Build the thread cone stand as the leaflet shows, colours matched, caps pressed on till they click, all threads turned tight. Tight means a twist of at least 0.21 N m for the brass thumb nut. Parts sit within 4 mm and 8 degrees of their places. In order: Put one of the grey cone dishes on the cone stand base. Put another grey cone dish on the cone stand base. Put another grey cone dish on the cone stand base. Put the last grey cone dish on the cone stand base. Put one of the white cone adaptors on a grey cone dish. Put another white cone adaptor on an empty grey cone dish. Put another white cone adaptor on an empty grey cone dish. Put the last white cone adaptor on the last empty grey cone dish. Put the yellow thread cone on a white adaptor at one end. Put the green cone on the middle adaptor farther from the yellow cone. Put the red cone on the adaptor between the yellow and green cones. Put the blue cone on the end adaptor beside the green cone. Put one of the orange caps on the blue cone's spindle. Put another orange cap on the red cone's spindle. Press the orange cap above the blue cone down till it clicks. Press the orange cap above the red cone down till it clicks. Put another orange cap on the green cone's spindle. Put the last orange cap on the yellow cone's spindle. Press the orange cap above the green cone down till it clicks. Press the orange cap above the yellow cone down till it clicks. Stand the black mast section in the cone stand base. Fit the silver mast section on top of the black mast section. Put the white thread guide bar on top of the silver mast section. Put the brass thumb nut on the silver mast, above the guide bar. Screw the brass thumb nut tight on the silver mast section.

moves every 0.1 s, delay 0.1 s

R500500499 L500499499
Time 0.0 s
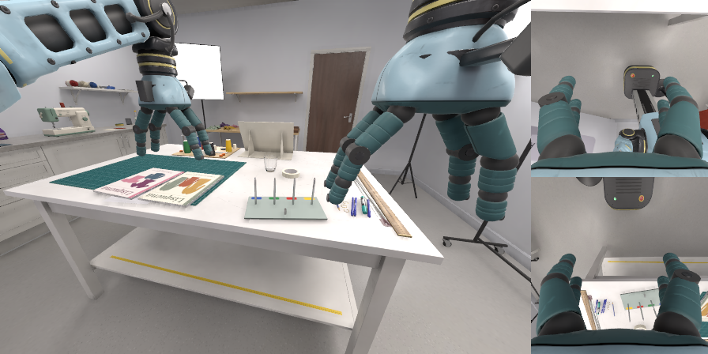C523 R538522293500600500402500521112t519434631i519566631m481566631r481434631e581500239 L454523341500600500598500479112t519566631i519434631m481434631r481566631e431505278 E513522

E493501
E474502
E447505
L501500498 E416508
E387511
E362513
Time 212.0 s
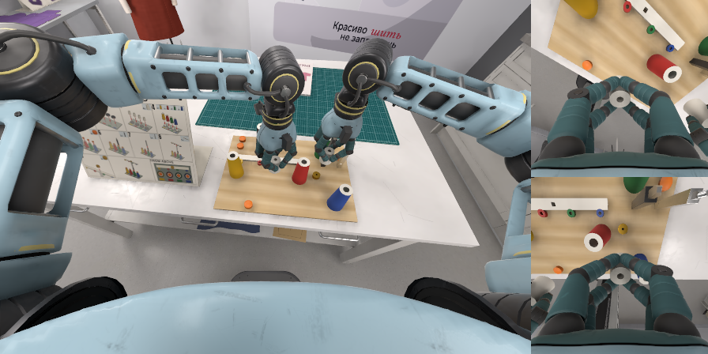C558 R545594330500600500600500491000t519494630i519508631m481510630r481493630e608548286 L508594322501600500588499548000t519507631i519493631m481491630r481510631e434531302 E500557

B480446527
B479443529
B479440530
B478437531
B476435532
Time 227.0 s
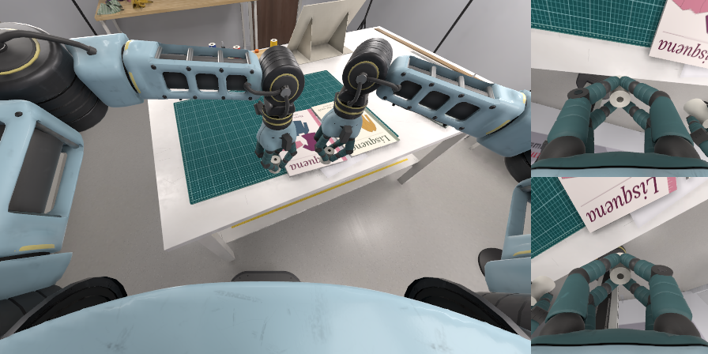C558 R545594330500600500600500491000t519494630i519508631m481510630r481493630e608548287 L508594322501600500588499548000t519507631i519493631m481491630r481510631e434531302 E500557

B519435515
B520433516
B520432516
B520431516
B520431516
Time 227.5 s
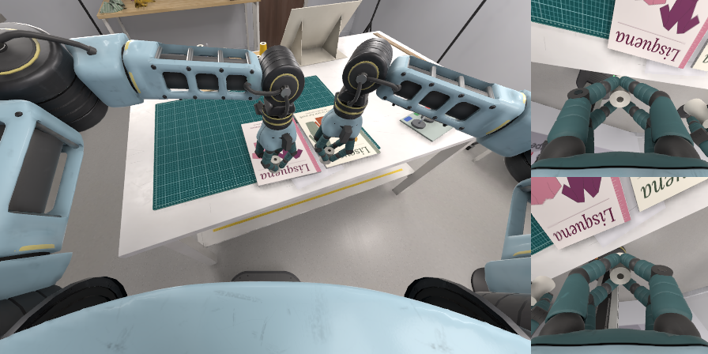C558 R545594330500600500600500491000t519494630i519508631m481510630r481493630e608548287 L508594322501600500588499548000t519507631i519493631m481491630r481510631e434531302 E500557

B521430516
B521430516
B520429516
B520429517
B521430517
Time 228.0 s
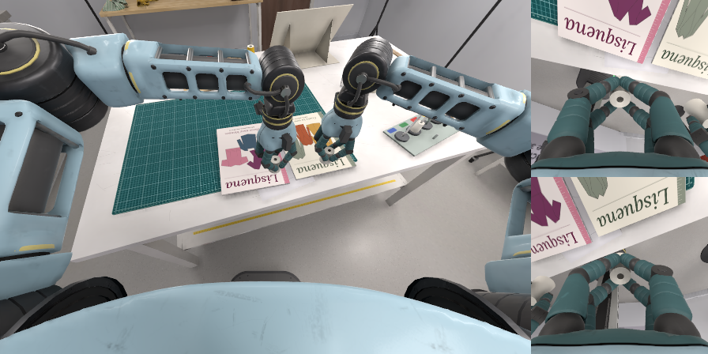C558 R545594330500600500600500491000t519494630i519508631m481510630r481493630e611548288 L508594322501600500588499548000t519507631i519493631m481491630r481510631e438531302 E500557

B521430516
B520430516
B520431516
B520432516
B520433516
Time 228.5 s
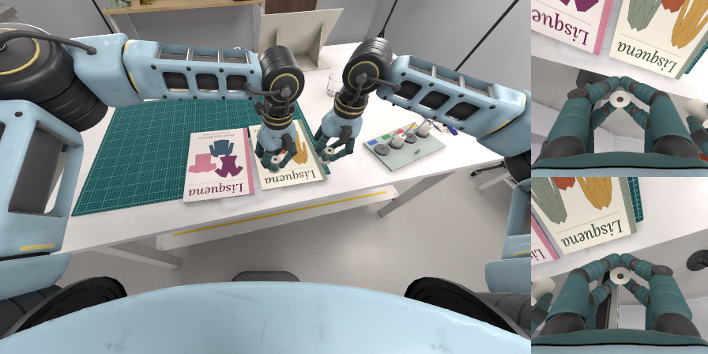C558 R545594330500600500600500491000t519494630i519508631m481510630r481493630e608548287 L508594322501600500588499548000t519507631i519493631m481491630r481510631e434531302 E500557

B519433515
B519435515
B519436515
B518438515
B517440514
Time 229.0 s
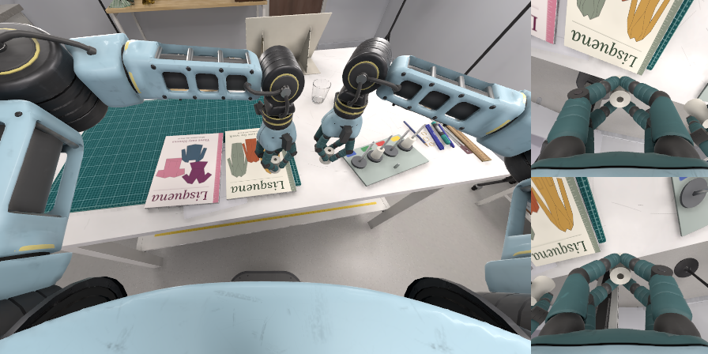C558 R545594330500600500600500491000t519494630i519508631m481510630r481493630e607548287 L508594322500600500588499548000t519507631i519493631m481491630r481510631e434531302 E500557

B517442513
B517443513
B516445513
B515448512
B514450511
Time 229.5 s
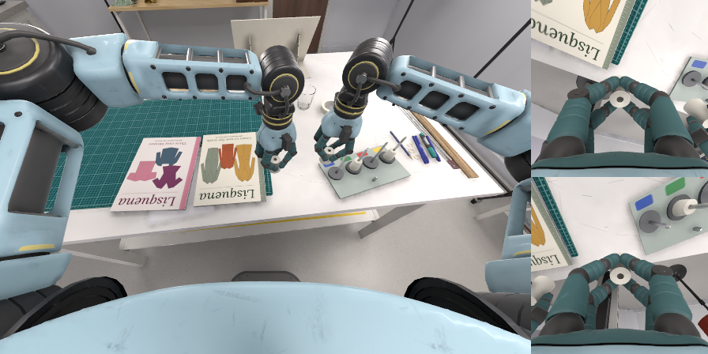C558 R545594330500600500600500491000t519494630i519508631m481510630r481493630e608548287 L508594322501600500588499548000t519507631i519493631m481491630r481510631e434531302 E500557

B513453511
B512455511
B512458510
B512461509
B511464508
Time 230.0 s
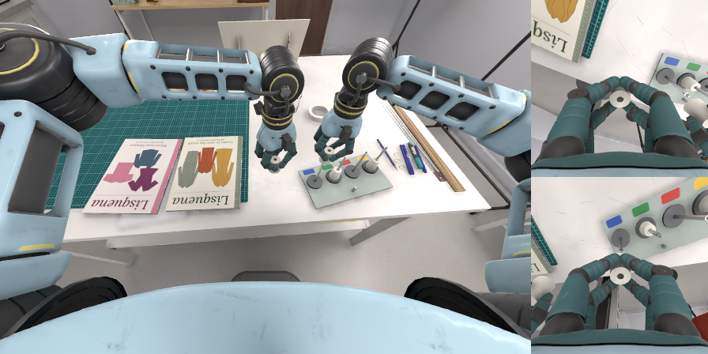C558 R545594330500600500600500491000t519494630i519508631m481510630r481493630e609548288 L508594322501600500588499548000t519507631i519493631m481491630r481510631e435531303 E500557

B509467508
B508470507
B508473506
B507476505
B506479505
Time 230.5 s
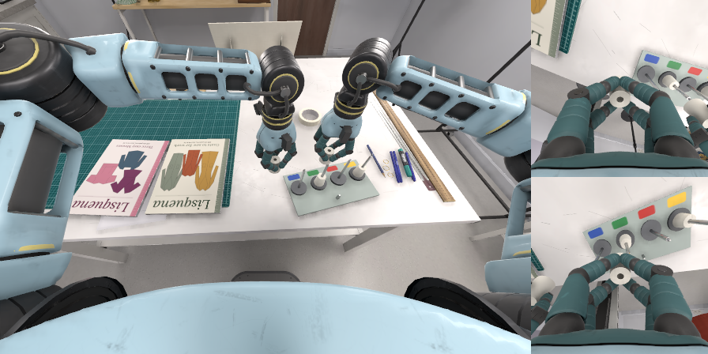C558 R545594330500600500600500491000t519494630i519508631m481510630r481493630e607548287 L508594322501600500588499548000t519507631i519493631m481491630r481510631e434531302 E500557

B505483504
B504486503
B502490502
B502493502
hold
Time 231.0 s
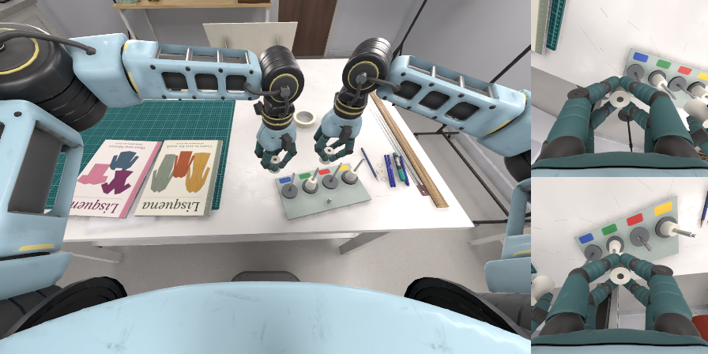C558 R545594330500600500600500491000t519494630i519508631m481510630r481493630e607548286 L508594322500600500588500548000t519507631i519493631m481491630r481510631e434531302 E500557

hold
hold
hold
hold
hold
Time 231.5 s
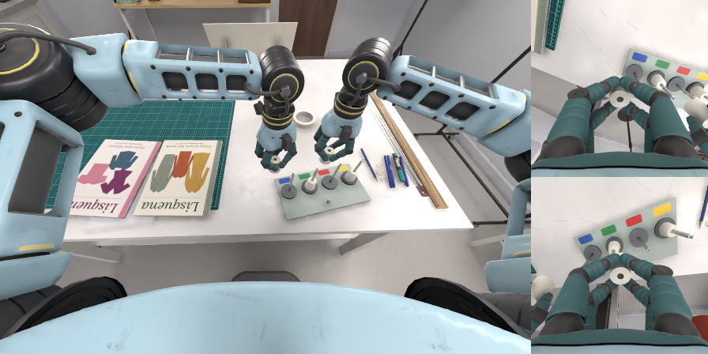C558 R545594330500600500600500491000t519494630i519508631m481510630r481493630e608548287 L508594322501600500588499548000t519507631i519493631m481491630r481510631e434531302 E500557

hold
hold
R500499499 L500499499
R508498500 L506495499
R518497501501499499500 L515492499500499499500
R530497502501498499500 L529494499501498499500
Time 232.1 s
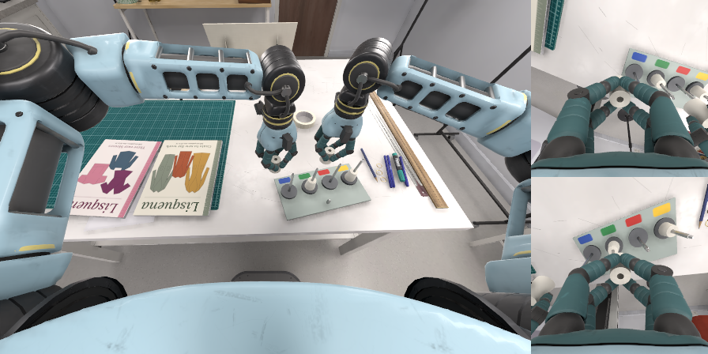C558 R546594330500600500600500491000t519494630i519508631m481510630r481493630e608548286 L509594322501600500588499548000t519507631i519493631m481491630r481510631e435531302 E500557

R536499502501497499500 L538500499501496499500
R530506502 L533509499501497499500
R518512501 L521515499i500508497m500505498
R506511500 L507514499t500496498m500506498r500493497
R500506499 L500508499m500505498r500494497
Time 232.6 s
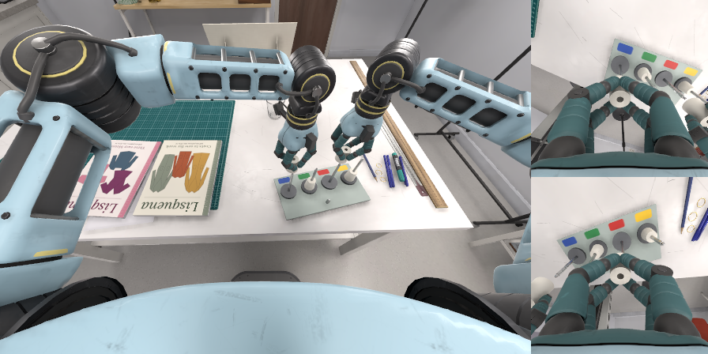C558 R558596331500600501600500494000t519494630i519508631m481510630r481493630e613549280 L521596322501600501586499551000t519507631i519493631m481491630r481510631e446533303 E500557

Lt500497499i500507498m500504499r500495498
R499500499501500500500 Li500507497
R500499499
hold
R500500499 L499500499
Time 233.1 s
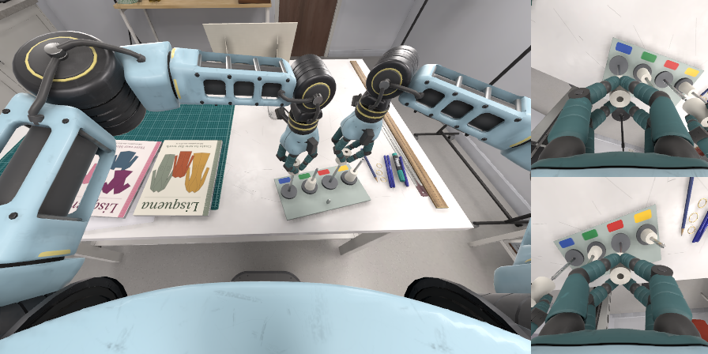C558 R558597331501600501600499494000t519494630i519508631m481510630r481493630e614549279 L522597322502600501586498551000t519507631i519494631m481491631r481510631e447533303 E500557

R500501498 L500501499500500501500
R501504498 L501504498
R501508498 L501508498
R501511499 L500512498
R499513499 L499514499
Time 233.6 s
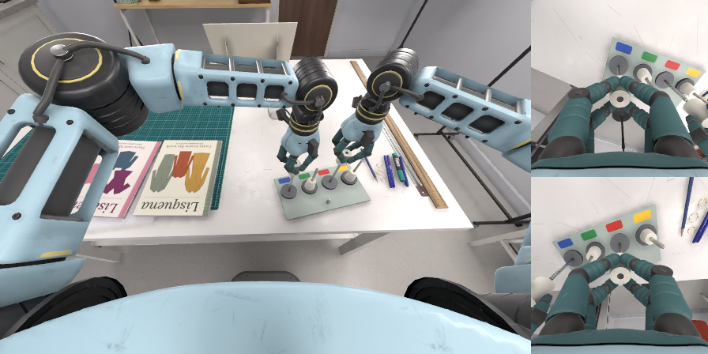C558 R559599331501600502600499494000t519494630i519508631m481510630r481493630e615550279 L522598322501600501586499551000t519507631i519494631m481491631r481510631e448534303 E500557

R498516499 L499517499
R498521499 L499521499
R499530499 L499530499
R500542499 L498544499500500501500t499496498i500507497m500504498r500494498
R500548500 L499553500t499495498r500493497
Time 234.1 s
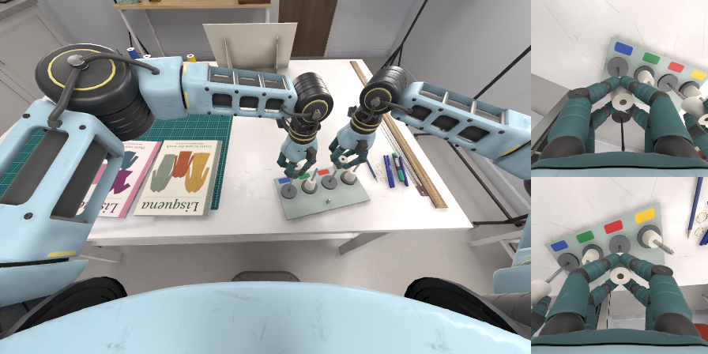C558 R559609332501600501600499494000t519494630i519508631m481510630r481493630e615554279 L522608322501600501586499551000t520506631i519493631m481492630r481510630e449539305 E500557

R500547499 L500549500i500510496m500506497r500493497
R500538499501500500500 L500540499t499497499i500507497m500504499r500496499
R499529499 L499530499i500508497m500505498r500496499
R499519499t500502499i500494497m500495498r500506497 L499519499t499498499i500507497m500504498r500497499
Rt500497500i500500499m500499499r500500499 Lt499503500i500501498m500500499r500501500
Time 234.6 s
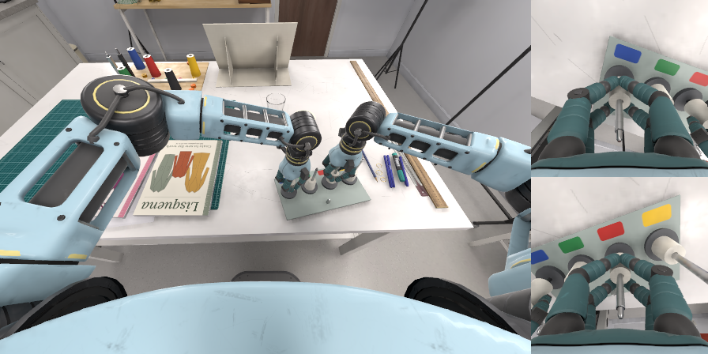C558 R559625331501600501600499494000t519494630i519508631m481510630r481493630e614559279 L522625322500600501586500551000t520506630i519493632m481491631r481508630e451546305 E500557

Rt500492501i500506500m500504501r500494500 Lt499508500i500494499m500495500r500506500
Rt499491501i500508501m500506501r500492501 Lt499510501i500492500m500493501r500507501
Rt499491501i500509501m500506501r500492501 L499500499t499510501i500492500m500493501r500508501
Rt500495501i500507501m500506501r500493501 Li500493500m500493501r500506501
Rt500499500i500504500r500498500 Lt500502500i500494500m500494501r500502501
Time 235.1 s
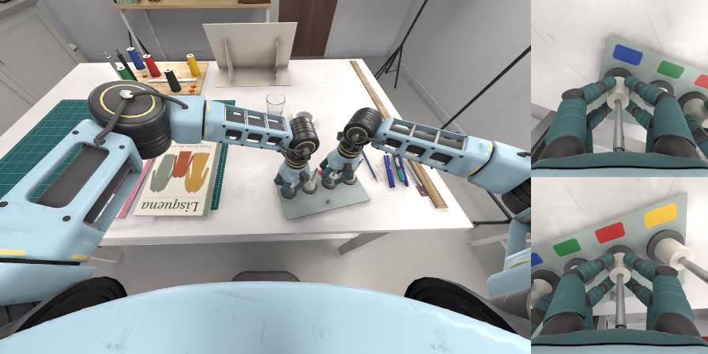C558 R559627331501600502600499494013t518485631i519514631m481514631r481486631e614560279 L522627322500600501586499551012t519515631i519487631m481487630r481514630e451548305 E500557

Ri500501500m500501500 Lt500499500i500498500m500498500
Ri500499500m500499500 Li500501500m500501500
hold
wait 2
L499488499
R499497499 L499474499
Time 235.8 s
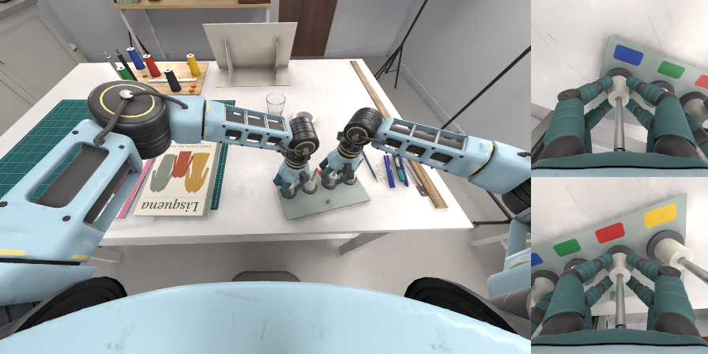C558 R559627331501600502600499494016t519484631i519516631m481516631r481483631e614560279 L522627322500600501586499551016t518516631i519484631m481484631r481516631e451548305 E500557

R499487499e500494501 L499454499
R499473499e502488500 L497439499t500506500i500494500m500494500r500506500
R499454499 L488431499t500511500i500489500m500489500r500511500
R496438500t500494500i500506500m500506500r500494500 L475431499
R486429505t500489500i500511500m500511500r500489500 L455442500500501500500
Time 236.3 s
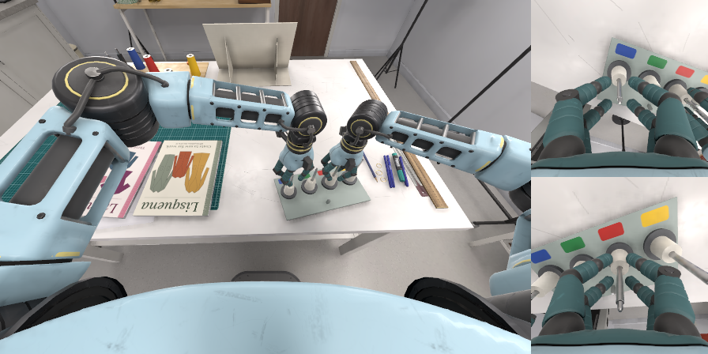C558 R559620331501600502600499494016t519484631i519516631m481516631r481483631e615557278 L521609322500600501586499551026t518521631i519479631m481479631r481521632e447539304 E500557

R473430511499498500500r500490500 L439457501e443478490
R455444520499496500500 L426472502499502500500e434484485
R440461527499494500500 L421482502e433492481
R431477531499494500500 L419487501499502501500
R427486533499494500500 L418489501
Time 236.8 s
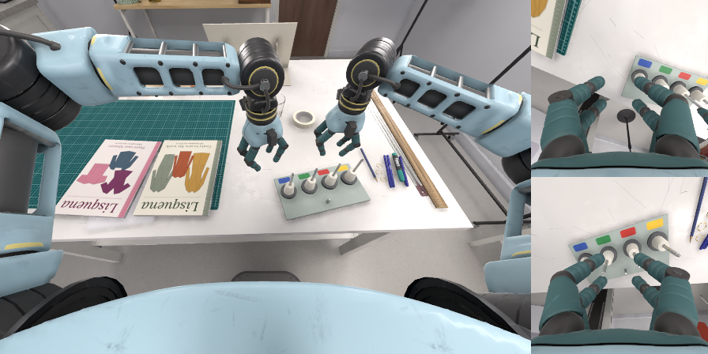C558 R547595337500600501600500497038t519473631i519527631m481527631r481473631e605549289 L497591323501600502587498550038t518527631i519473631m481473631r481527631e423529299 E500557

R426490533500494500500 L418490500499502501500
R428492532500494501500 L418490500
R438494527501494501500 L419490501499502501500
R452495521 L419490501
R471497512 L421490501e460512456
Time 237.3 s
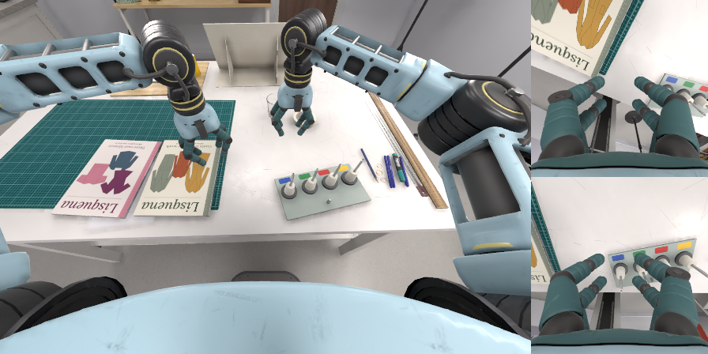C558 R518590351500600499600500506038t519473631i519527631m481527631r481473631e577545303 L464587324502600501588498548038t518527631i519473631m481473631r481527631e397532284 E500557

R487499505501499500500 L424490500500501502500e467510457
R498500501 L436491500
L451493500499501501500
L470496500499501501500
hold
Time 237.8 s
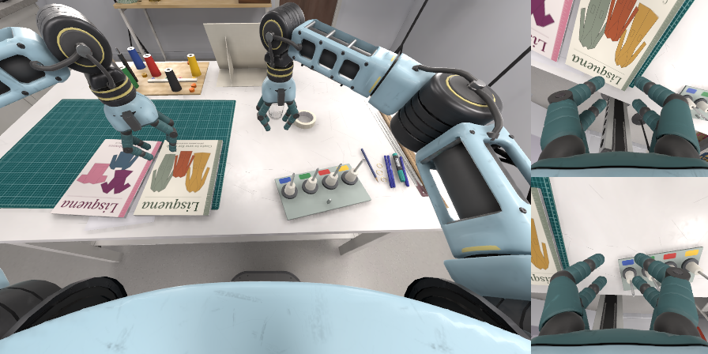C558 R511589355501600500600500508038t519473631i519527631m481527631r481473631e568544305 L433582325501600501589499546038t518527631i519473631m481473631r481527631e383537266 E500557

hold
hold
hold
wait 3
R502499499 L502499499
hold
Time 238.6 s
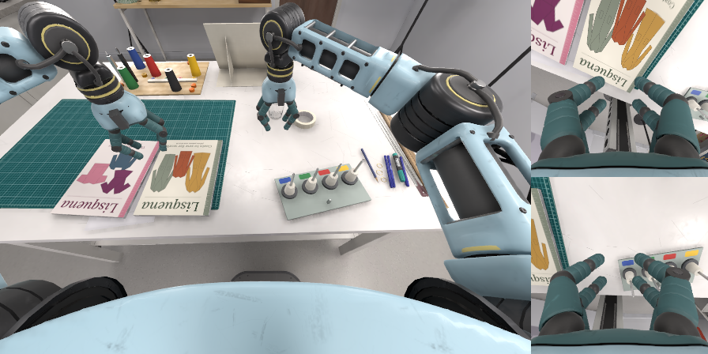C558 R511589355500600500600500508038t519473631i519527631m481527631r481473631e568544305 L431582325500600500589500546038t518527631i519473631m481473631r481527631e382538266 E500557

hold
hold
hold
B500501500
B499503499
B497506498
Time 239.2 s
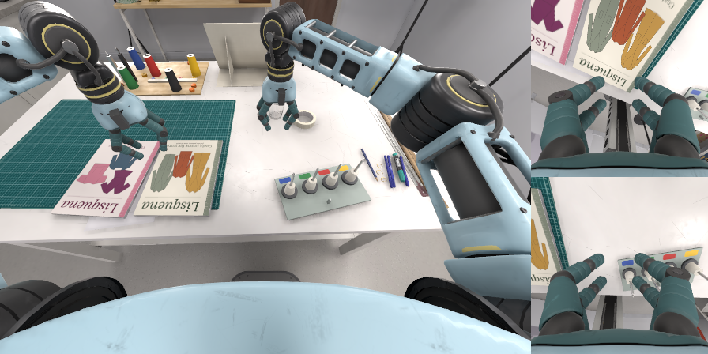C558 R511589355500600500600500508038t519473631i519527631m481527631r481473631e568544305 L431582325500600500589500546038t518527631i519473631m481473631r481527631e382538266 E500557

B496509496
L500499497 B495513495
B493516494
B491520493
B490523492
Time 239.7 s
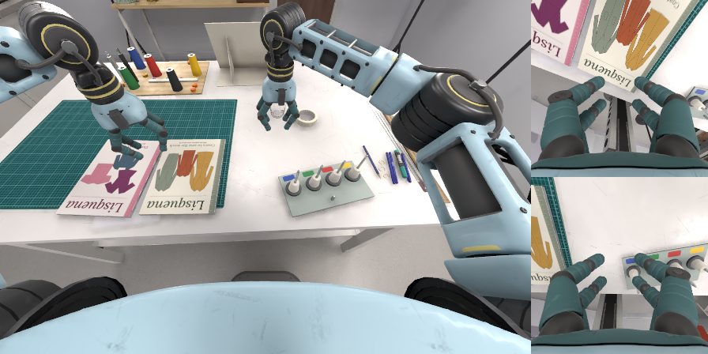C558 R511589355500600500600500508038t519473631i519527631m481527631r481473631e568544305 L431582324500600500589500546038t518527631i519473631m481473631r481527631e383538266 E500557

B490526490
B488528489
B487531488
B486535488
B485538486
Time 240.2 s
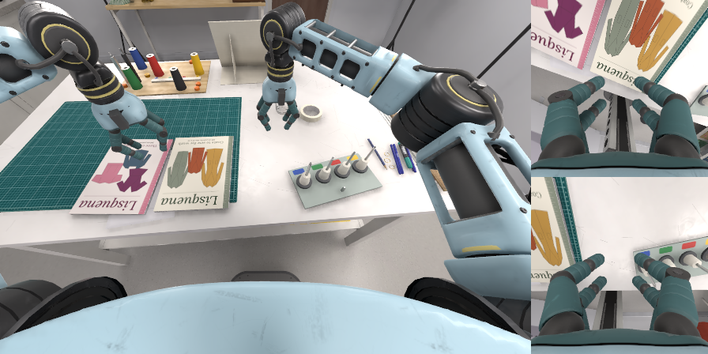C558 R511589355500600500600500508038t519473631i519527631m481527631r481473631e569544306 L431582325500600500589500546038t518527631i519473631m481473631r481527631e384538266 E500557

B483540485
B482543484
B481546483
B480548482
B480550482
